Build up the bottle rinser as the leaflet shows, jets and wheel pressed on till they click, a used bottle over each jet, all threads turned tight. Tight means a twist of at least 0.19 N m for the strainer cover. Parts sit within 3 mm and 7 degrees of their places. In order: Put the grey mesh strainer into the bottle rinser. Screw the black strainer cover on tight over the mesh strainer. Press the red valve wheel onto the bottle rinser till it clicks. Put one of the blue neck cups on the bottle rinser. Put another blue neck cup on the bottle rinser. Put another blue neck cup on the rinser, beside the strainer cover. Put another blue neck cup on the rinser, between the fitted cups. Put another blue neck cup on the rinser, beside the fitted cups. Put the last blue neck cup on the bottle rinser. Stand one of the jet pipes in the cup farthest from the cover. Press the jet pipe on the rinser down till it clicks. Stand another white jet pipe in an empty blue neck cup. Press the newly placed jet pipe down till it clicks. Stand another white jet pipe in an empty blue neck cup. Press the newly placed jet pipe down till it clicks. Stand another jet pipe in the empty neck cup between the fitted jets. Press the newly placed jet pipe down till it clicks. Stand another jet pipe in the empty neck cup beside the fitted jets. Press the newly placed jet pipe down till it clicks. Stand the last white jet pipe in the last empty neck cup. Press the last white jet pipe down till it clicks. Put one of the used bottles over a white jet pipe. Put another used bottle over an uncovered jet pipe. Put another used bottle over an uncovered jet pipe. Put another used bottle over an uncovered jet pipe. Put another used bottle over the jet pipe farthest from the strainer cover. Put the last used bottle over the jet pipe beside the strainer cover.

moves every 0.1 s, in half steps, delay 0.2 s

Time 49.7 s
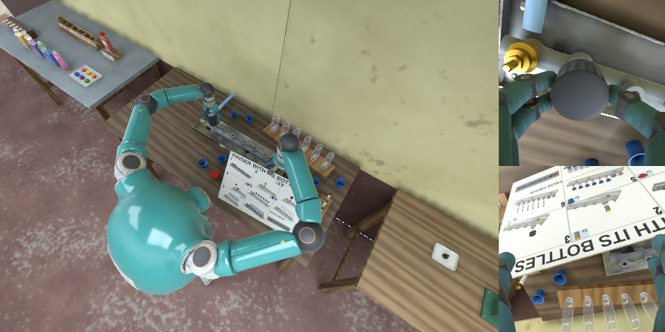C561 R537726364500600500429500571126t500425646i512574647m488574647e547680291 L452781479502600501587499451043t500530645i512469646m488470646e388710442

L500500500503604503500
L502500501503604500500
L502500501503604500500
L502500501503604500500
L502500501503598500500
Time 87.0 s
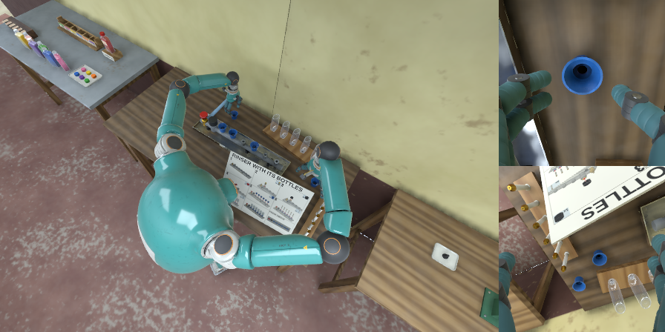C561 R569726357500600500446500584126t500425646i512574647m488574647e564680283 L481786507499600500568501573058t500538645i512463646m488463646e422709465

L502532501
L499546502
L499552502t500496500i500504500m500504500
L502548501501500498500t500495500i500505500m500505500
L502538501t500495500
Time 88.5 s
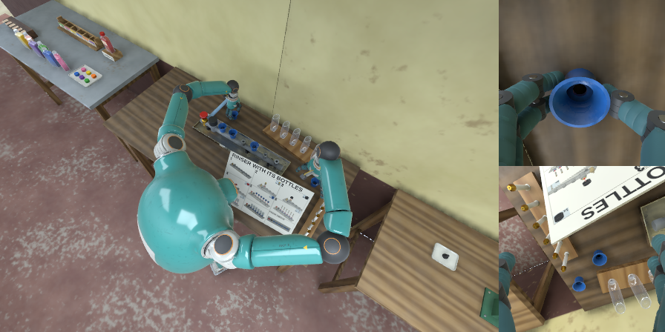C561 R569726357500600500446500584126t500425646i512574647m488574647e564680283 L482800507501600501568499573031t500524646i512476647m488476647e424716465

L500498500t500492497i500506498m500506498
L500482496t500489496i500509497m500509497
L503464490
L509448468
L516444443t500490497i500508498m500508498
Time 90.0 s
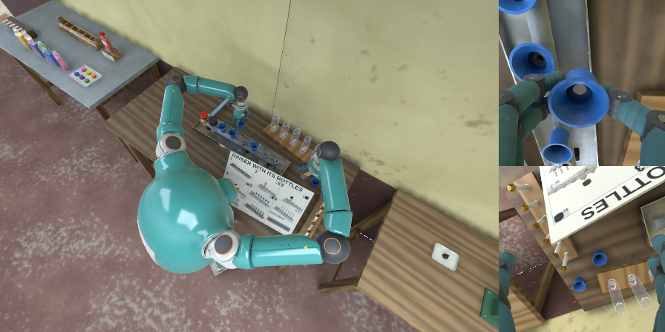C561 R569726357500600500446500584126t500425646i512574647m488574647e564680283 L496772462501600501568499573028t500522645i512477646m488477646e422701465

L521516434
L514522458
L507520479
L503514495
hold
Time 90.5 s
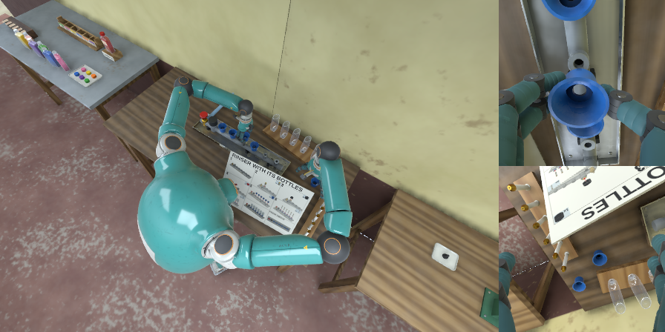C561 R569726357500600500446500584126t500425646i512574647m488574647e564680283 L501776446500600500568499573028t500522645i512477646m488477646e429705465

hold
L500500500
hold
L497502501
L490516510497500501500
L480528519496500503500
L483526514496500503500
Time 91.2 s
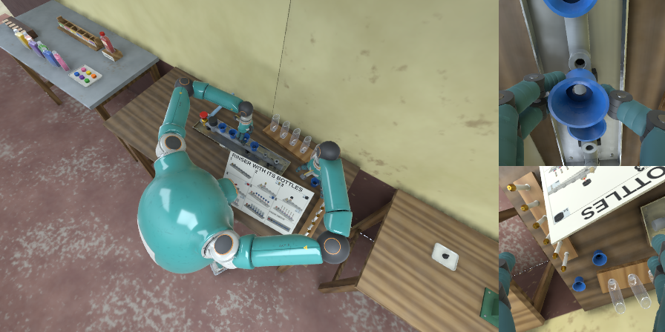C561 R569726357500600500446500584126t500425646i512574647m488574647e564680283 L500778447500600500568500573028t500522645i512477646m488477646e428705465

L494516506
L500512500
L500514500
L500518500
L500520500
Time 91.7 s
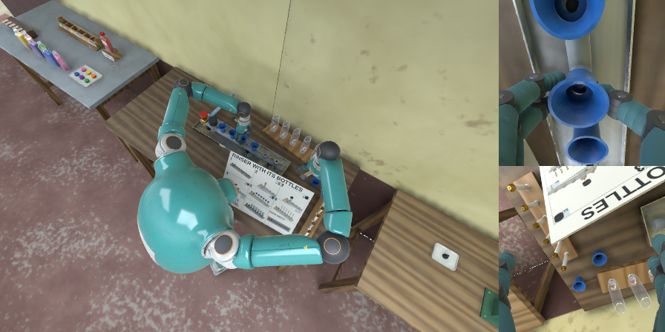C561 R569726357500600500446500584126t500425646i512574647m488574647e564680283 L498783449499600498568502573028t500522645i512477646m488477646e427707465

hold
L500504500
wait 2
L500498500t500495499i500504499m500504499
Lt500499500i500501500m500501500
L500496500t500501500i500498500m500498500
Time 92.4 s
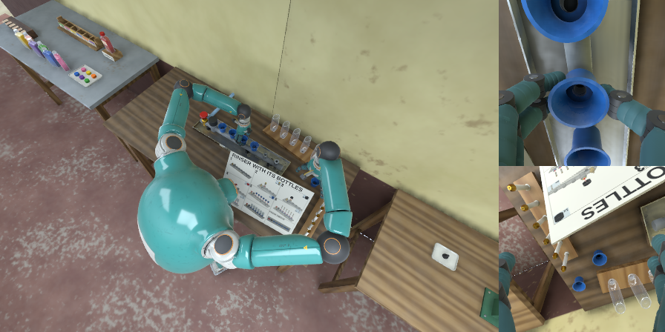C561 R569726357500600500446500584126t500425646i512574647m488574647e564680283 L498786449499600498568502573028t500522645i512477646m488477646e427709465

L500494500t500503500i500497500m500497500
L500494500t500504500i500496500m500496500
L500494500t500509500i500492500m500492500
Lt500512500i500490500m500490500
L500492500
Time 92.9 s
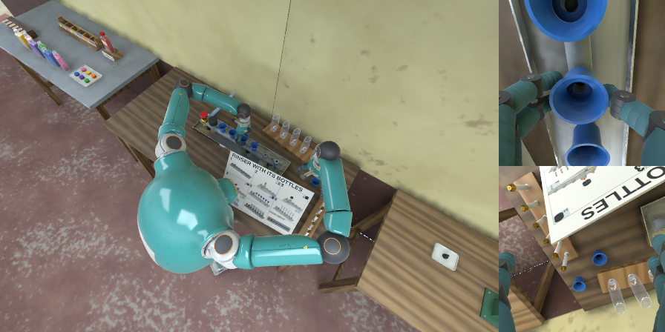C561 R569726357500600500446500584126t500425646i512574647m488574647e564680283 L498785449499600498568502573039t500528645i512472647m488472647e427708465

L500476500i500495500m500495500e498482499
L497456501
L483434506
L463420514
L442416523
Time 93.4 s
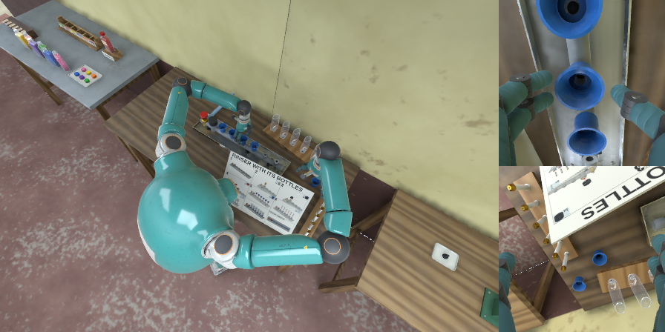C561 R569726357500600500446500584126t500425646i512574647m488574647e564680283 L496776449499600498568502573056t500537645i512464647m488464647e425703465

L425424527502500501500
L419428530
L418428532
L418428532500500500500
L421430531
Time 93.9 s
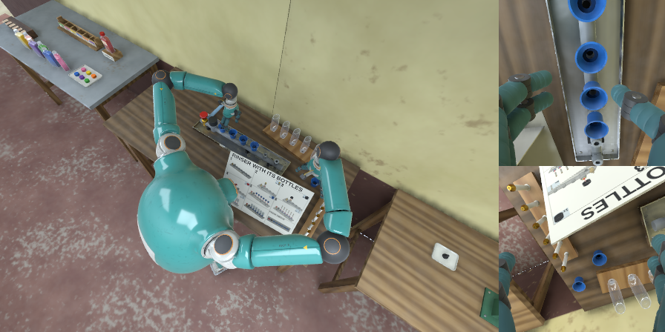C561 R569726357500600500446500584126t500425646i512574647m488574647e564680283 L477755457500600499568501573056t500537645i512464647m488464647e403691460

L421430531
L421430531502500501500
L422430530
L425434527
L441448524500500500500
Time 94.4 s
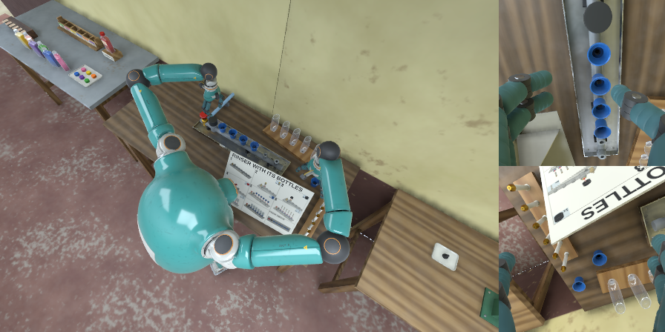C561 R569726357500600500446500584126t500425646i512574647m488574647e564680283 L456735465500600500568500573056t500537645i512464647m488464647e383682448

L458464518
L479482509
hold
hold
hold
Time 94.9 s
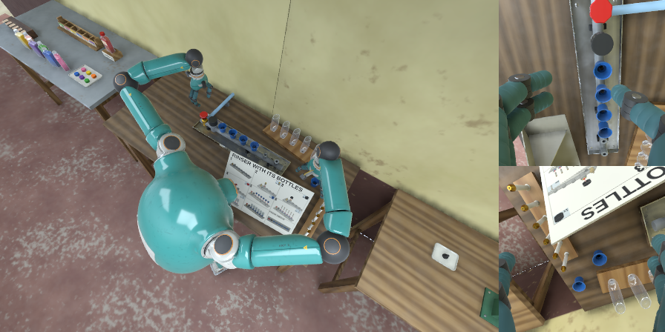C561 R569726357500600500446500584126t500425646i512574647m488574647e564680283 L446727469500600500568500573056t500537645i512464647m488464647e377680443

B500499503
B500494512
B501488524
B503482537
B504476548
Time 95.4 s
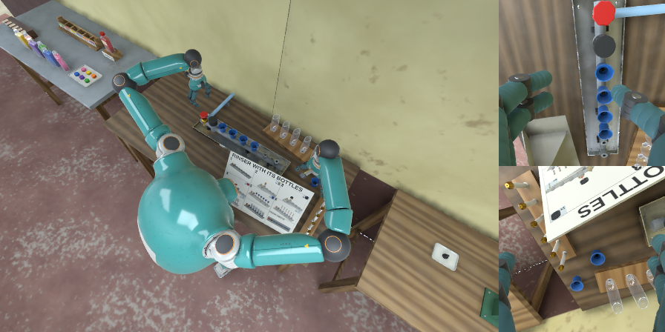C561 R569726359500600500443500582126t500425646i512574647m488574647e567680285 L443727467500600500566500576056t500537645i512464647m488464647e375680439

B504471558
B505468565
B506466570
B506465572
B506465572
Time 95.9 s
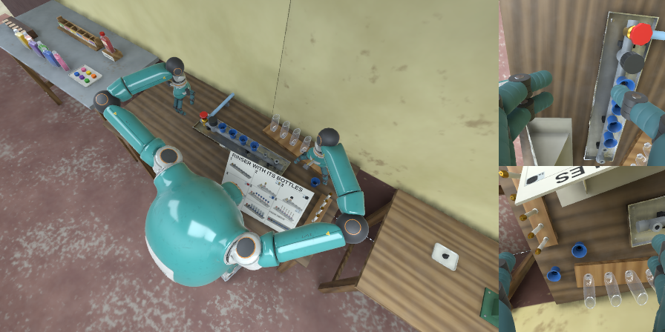C561 R571726374500600500426500567126t500425646i512574647m488574647e585680301 L424727451500600500547500588056t500537645i512464647m488464647e364680409

B506467569
B505469564
B504473556
B503477547
B503483536
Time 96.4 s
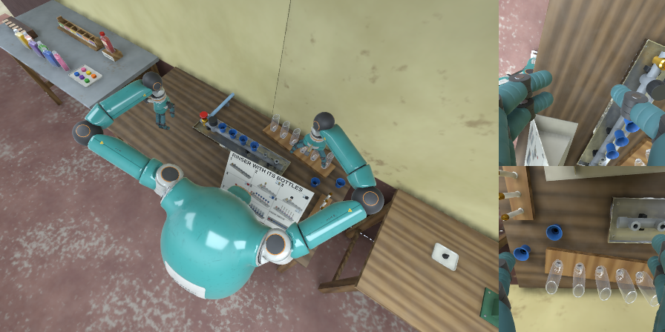C561 R569726390500600500412500547126t500425646i512574647m488574647e600680324 L408727430500600500524500597056t500537645i512464647m488464647e359680374

B502488524
B501495511
hold
hold
hold
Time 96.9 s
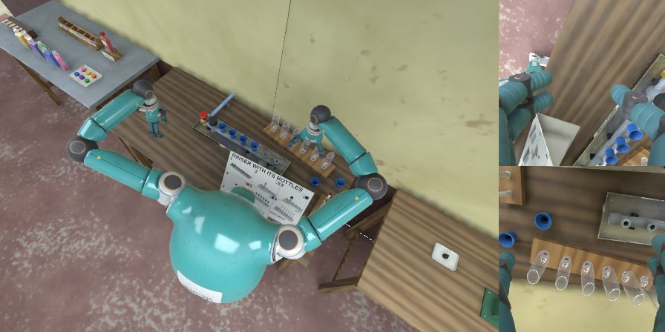C561 R567726396500600500408500540126t500425646i512574647m488574647e604680332 L404727422500600500517500599056t500537645i512464647m488464647e359680363

hold
hold
hold
hold
R512512498t500502500i500498500m500498500
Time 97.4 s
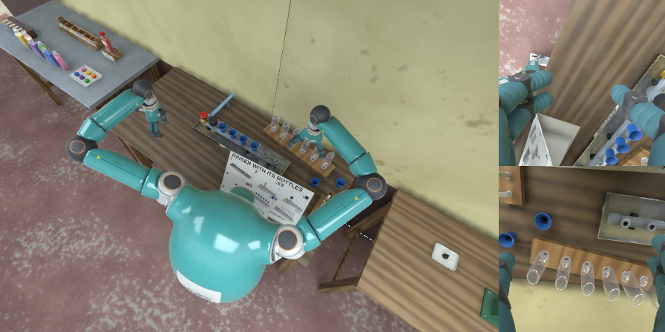C561 R567726396500600500408500540126t500425646i512574647m488574647e604680332 L403727422500600500517500599056t500537645i512464647m488464647e359680363

R530528498500498500500t500511500i500489500m500489500
R552548495500496500500t500512500i500488500m500488500
R566560492500494500500t500510499i500489499m500489499
R574568490500494500500t500507499i500490499m500490499
R575570492500494500500t500506500i500489500m500489500
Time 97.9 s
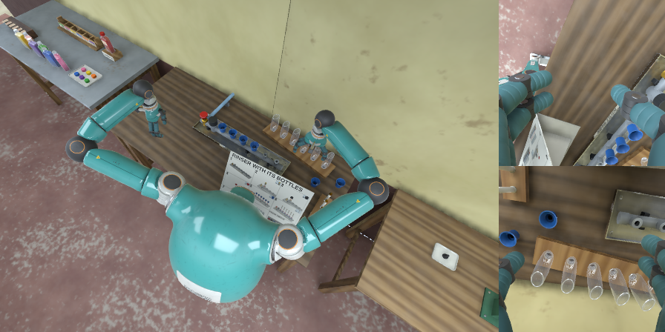C561 R577735395500600500407500538107t500437646i512561647m488561647e608685327 L403727422500600500517500599056t500537645i512464647m488464647e359680363

R577572491500494500500t500506500i500488500m500488500
R579572492500494500500t500506500i500487500m500487500
R579572492500494500500t500507500i500488500m500488500
R577570491500494500500t500508500i500489500m500489500
R577570491501494497500t500509500i500495500m500495500
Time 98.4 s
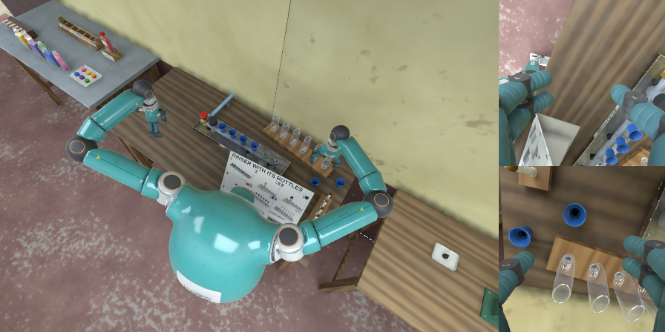C561 R598754393499600500405500533081t500446646i512544646m488544646e614694320 L403727422500600500517500599056t500537645i512464647m488464647e359680363

R577570491501496497500t500509500i500496500m500496500
R577572491500496500500t500509500
R577572491500494500500t500499500
R575570492502494499500t500503500i500495500m500495500
R569562493502494499500t500501500i500499500m500499500
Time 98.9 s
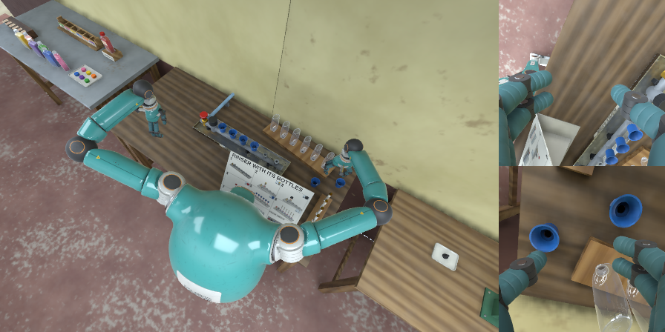C561 R618774390499600500404500528063t500458646i512537647m488537647e616703317 L403727422500600500517500599056t500537645i512464647m488464647e359680363

R554550494t500507500i500497500m500497500
R538536496499498498500t500503500i500502500m500502500
R520518499t500503500
hold
hold
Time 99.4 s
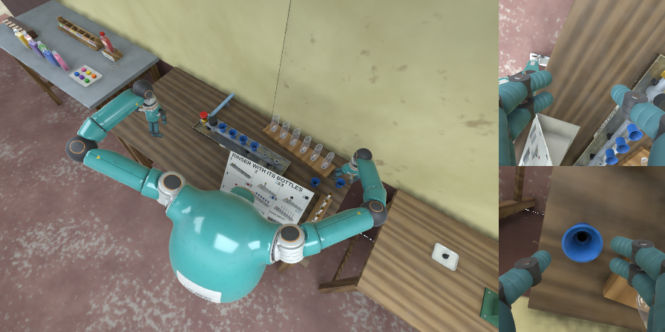C561 R631785389500600500403500525058t500461646i512536647m488536647e616710318 L403727422500600500517500599056t500537645i512464647m488464647e359680363

hold
R498514501e499498503
R496530502502498499500
R496542502
R498544501t500504500i500496500m500496500
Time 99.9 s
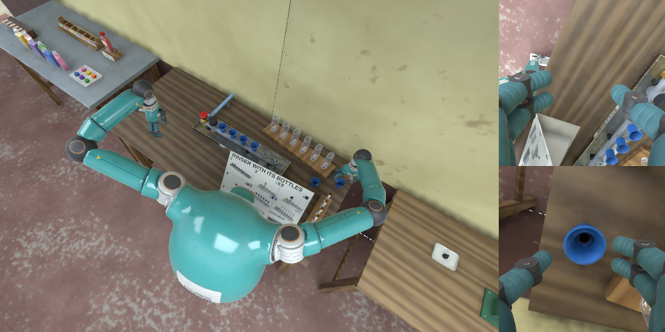C561 R631789389500600500403500525058t500462646i512537647m488537647e616710319 L403727422500600500517500599056t500537645i512464647m488464647e359681363

R500544500t500505500i500495500m500495500
R500536500t500505500i500495500m500495500
R500520500t500505500i500495500m500495500
R500506500t500505500i500495500m500495500
Rt500505500i500495500m500495500
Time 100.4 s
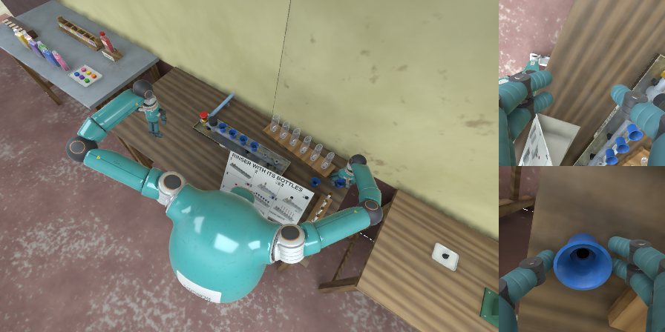C561 R631798389500600500403500524048t500467646i512532647m488532647e615715320 L403727422500600500517500599056t500537645i512464647m488464647e359681363

Rt500506500i500495500m500495500
Rt500506500i500495500m500495500
Rt500506500i500495500m500495500
Rt500506500i500495500m500495500
Rt500506500i500495500m500495500
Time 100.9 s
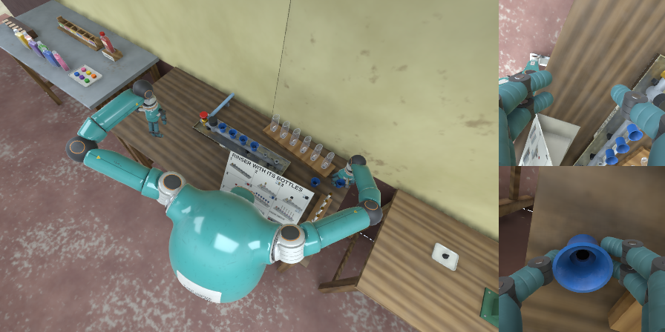C561 R631798389501600500403500524032t500476646i512525647m488525647e615715320 L403727422500600500517500599056t500537645i512464647m488464647e359681363

Rt500502499i500498499m500498499
Rt500506497i500496498m500495498
R500498500t500510496i500492497m500492497
R496482500t500512496m500491498
R488464502500496500500i500492498
R461454507500490500500t500510497
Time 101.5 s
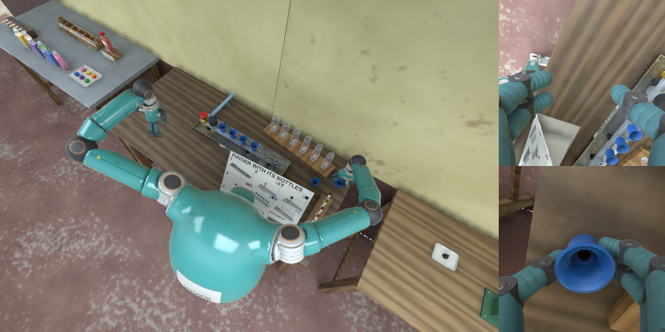C561 R631798389500600500403500524028t500478645i512523646m488523646e615714320 L403727423500600500517500599056t500537645i512464647m488464647e359681363

R431454511498482501500
R414458518498476501500m500491497
R406464522500474500500
R400472525501474502500
R402478529500474500500
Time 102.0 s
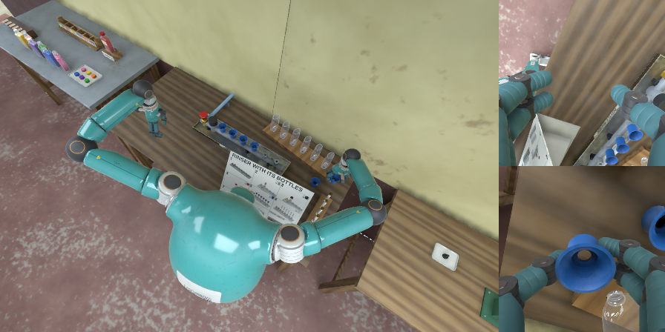C561 R615786392501600500400501510028t500478645i512523646m488523647e615708321 L403727422500600500517500599056t500537645i512464647m488464647e359681363

R402482533498472501500
R401484536498472501500e473494552
R401486540501472502500e468494555
R404486541501474502500e464496557
R404488541498474501500
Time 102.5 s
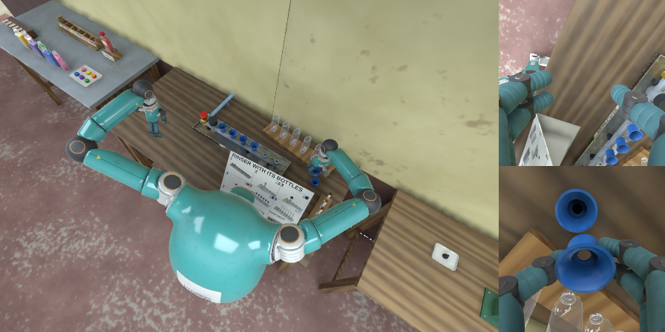C561 R589781401501600500401501484028t500478645i512523646m488523646e609706332 L403727422500600500517500599056t500537645i512464647m488464647e359680363

R405488543500472500500
R404484546500472500500
R406484545500472500500
R407486547501472502500
R407486547503472501500
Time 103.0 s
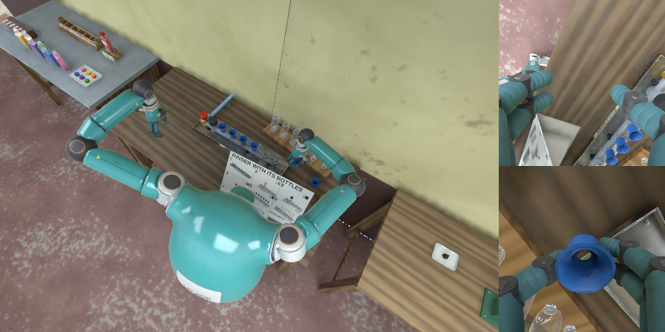C561 R563777412500600500408500460028t500478645i512523646m488523646e596707349 L403727422500600500517500599056t500537645i512464647m488464647e359680363

R406486545502472499500
R405486543500474500500
R407488542500474500500
R414490538502476499500
R433498528502480499500
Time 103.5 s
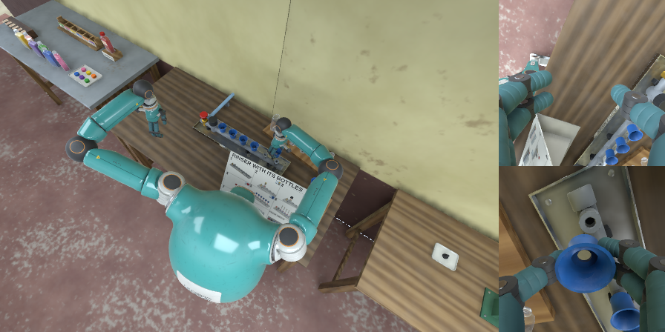C561 R538773424500600500422500438028t500478645i512523646m488523646e577707364 L403727422500600500517500599056t500537645i512464647m488464647e359680363

R455508517500486500500
R478514509
R493512504
hold
R502502499
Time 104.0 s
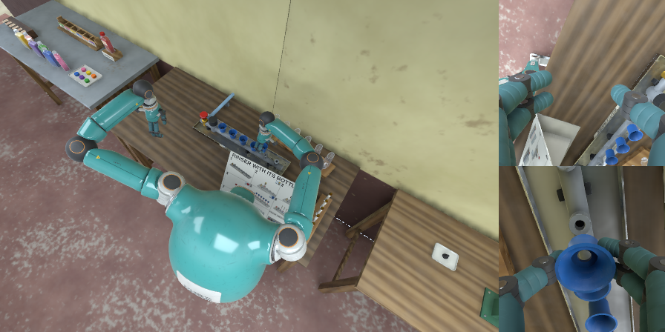C561 R525775430500600500430500428028t500478645i512523646m488523646e566709368 L403727422500600500517500599056t500537645i512464647m488464647e359680363

hold
hold
R517516489499500503500
R530530480500500504500
R527528483500500504500
